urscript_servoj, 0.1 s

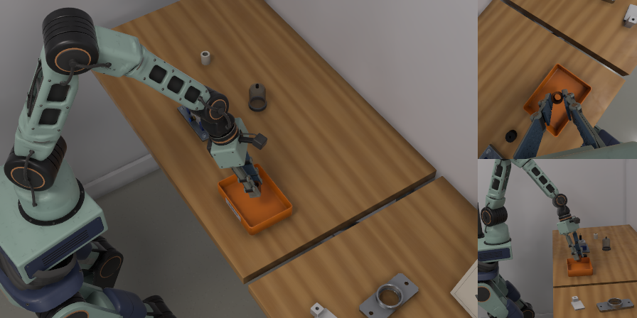R joints 50 18 23 126 -37 23 -129, 417 -251 83, 22 -24 -95, -74 -67 0, 25. Torso joints 349. Camera -272 -1069 1499, 39 49 -78, 76 -65 -3
servoj([0.8668, 0.3195, 0.3996, 2.2042, -0.6380, 0.3960, -2.2458])
rq_move(209)
set_torso([0.349])

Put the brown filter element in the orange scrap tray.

servoj([0.8266, 0.3516, 0.3565, 2.2091, -0.6903, 0.3634, -2.1929])
rq_move(255)
